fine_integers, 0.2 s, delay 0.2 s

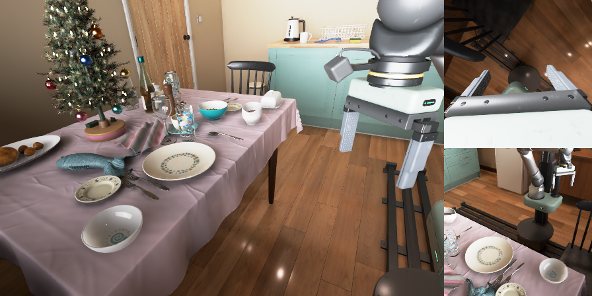R 349 339 238, 0 7 -100, 70 -71 -5, 110. Base. Camera 376 741 455, 47 -75 -47, -86 -50 -7
34873,33888,23806,-28544,-11603,-419,11000,0,0,0

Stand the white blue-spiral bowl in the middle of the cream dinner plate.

34876,33878,23805,-28542,-11600,-419,11000,106,8453,16
